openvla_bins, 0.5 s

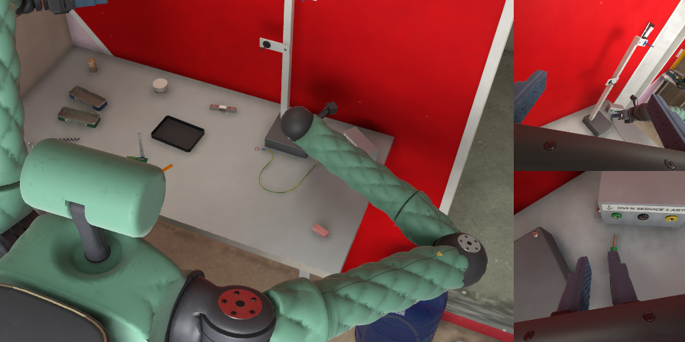R 186 -76 1881, 41 19 89, 74 50 -44, 20. L -377 -434 1648, 96 -17 24, 30 57 -77, 110. Camera 1423, 0 -66 -75

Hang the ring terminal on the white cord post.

113 115 120 129 79 74 53 128 128 128 128 128 128 255
